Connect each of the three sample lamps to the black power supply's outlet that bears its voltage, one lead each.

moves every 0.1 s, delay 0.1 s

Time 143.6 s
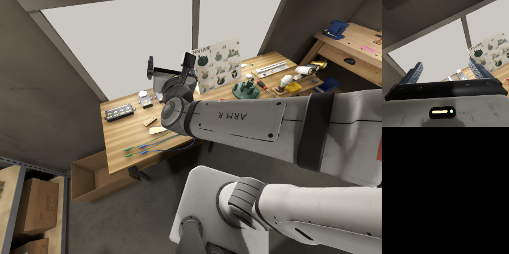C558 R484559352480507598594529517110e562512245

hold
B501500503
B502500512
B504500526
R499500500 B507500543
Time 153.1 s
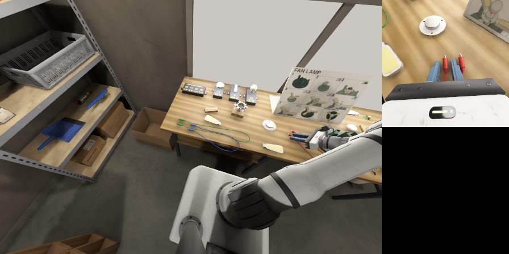C558 R658675345454568557577499564026e629564290

hold
R500504501499500500500
R499504501
hold
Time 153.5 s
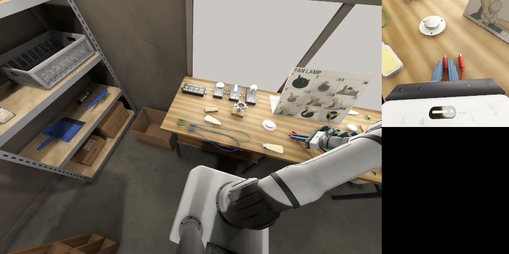C558 R658675345454568557577499564011e629564290

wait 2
R497494501499500500500
R496482501498501500500
R497461501
R498443500500499499500
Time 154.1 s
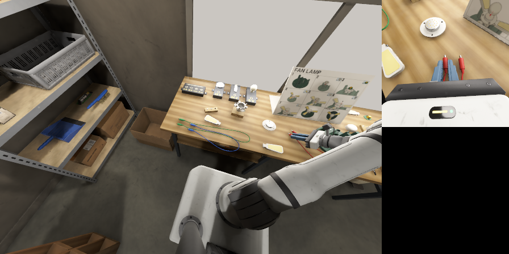C558 R657672345454568557578500563011e627562290

R499429501503497496500
R499420501506495493500
R499416501508494490500
R500415501508493489500
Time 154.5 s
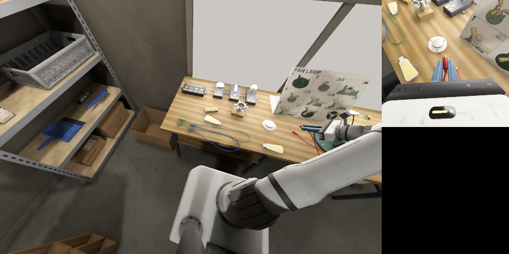C558 R657646346456569558576493565011e616545286

R499416502508492488500
R499416502509492487500
R499417501509491486500
R500417501509491485500
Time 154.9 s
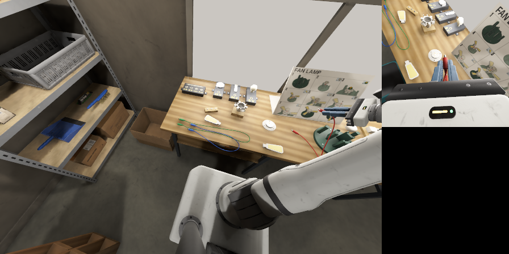C558 R656612347462569561566474571011e601530279

R500417502508491484500
R499416502508491483500
R498416502508490482500
R495417503508490482500
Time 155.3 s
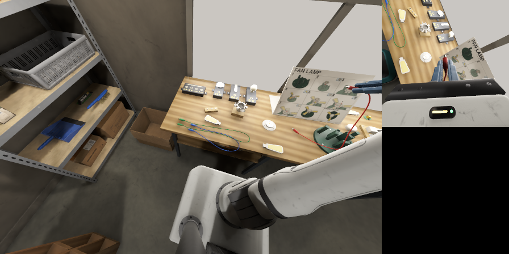C558 R656578347470570565548453574011e589522274

R487420505507490481500
R476424508507489480500
R458434512506489480500
R444448515505489480500
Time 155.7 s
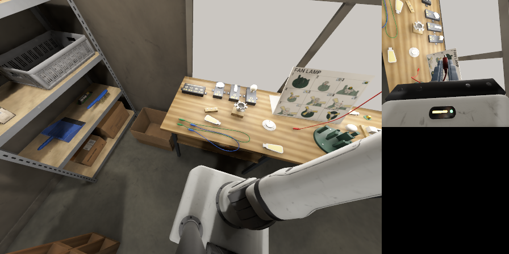C558 R651545349479571568522436574011e579517272

R431469518504489479500
R424488520504489479500
R422505520503489480500
R423515520502488480500
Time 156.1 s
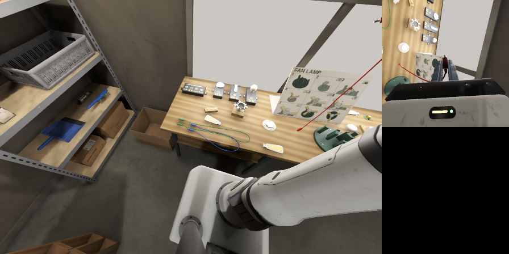C558 R626531356490571569491430571011e558511264

R425524521500488479500
R427529523500489479500
R430535525499489480500
R436542527499489480500
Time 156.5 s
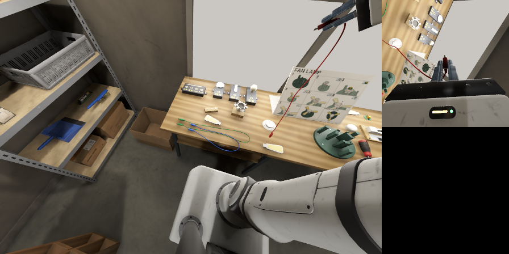C558 R595539365500572569460436566011e542511250

R448552532498489481500
R459561536497489481500
R473568540496489482500
R484572542496490483500
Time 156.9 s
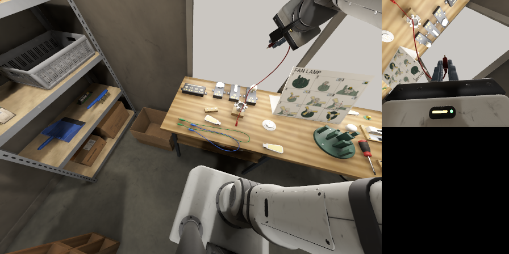C558 R573558378509572568435452559011e545511248

R490573544496491483500
R491572546496491484500
R489570548496491484500
R490569549496491485500
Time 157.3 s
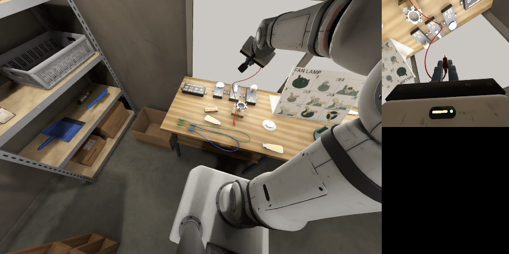C558 R567585395517573566419473551011e548511269

R489568550496492486500
R489568551496493488500
R488569550496494490500
R489571547497496492500
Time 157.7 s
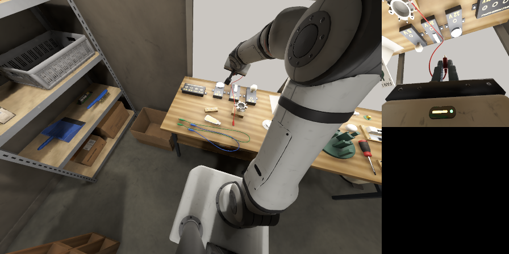C558 R561612415523573564410492542011e546520298

R489572542499498495500
R490571537
R491563529
R494553521
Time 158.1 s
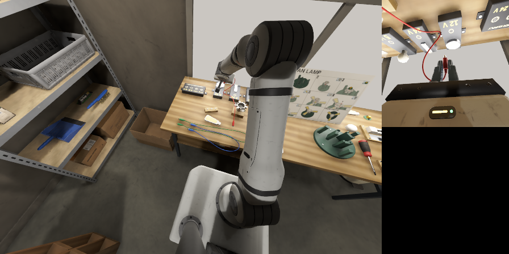C558 R556640432526574562407500538011e543537324

R496539513
R498527508
R499514504
hold
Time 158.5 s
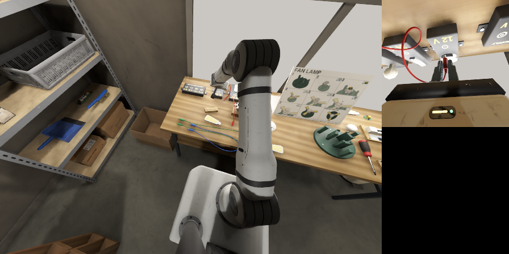C558 R553657438526574562408500538011e541549335

hold
hold
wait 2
R500501499
R500503499
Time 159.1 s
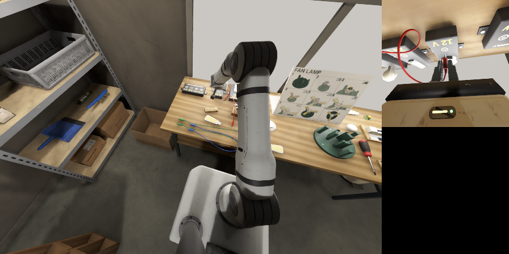C558 R553659438526574562408500538011e541550336

R500504499
R500505499
R500504499
R500504499
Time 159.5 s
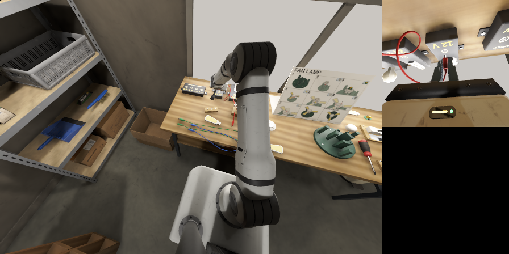C558 R553660438526574562408500538011e541550336

R500504500
R500505500
R500505500
R500505500
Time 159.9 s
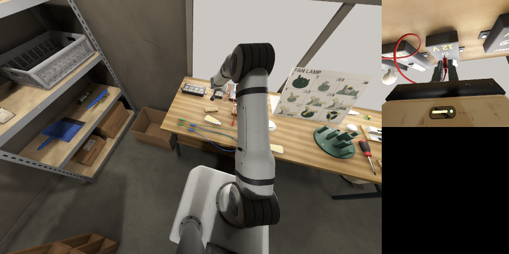C558 R553662438526574562408500538011e541552337

R500505500
R500506500
R500507500
R500508500500500500500
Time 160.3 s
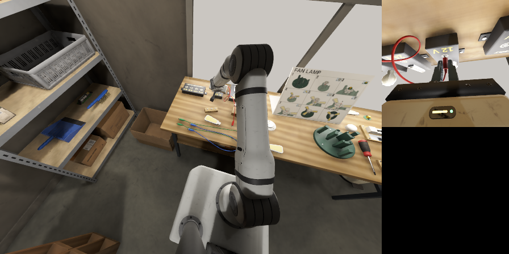C558 R553663438526574562408500538011e541552338

R500509500
R501509500
R501509500
R501510501
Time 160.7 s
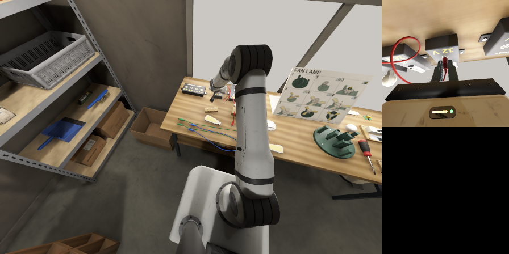C558 R553664438526573563408500538011e541553338

R501511501
hold
R500501501500500500500
R500501500499500500500
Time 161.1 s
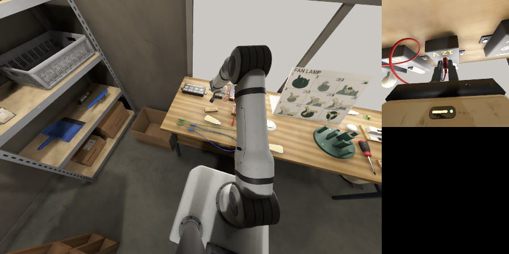C558 R553665438526573563408500538011e541554339

hold
hold
hold
hold
R501499500
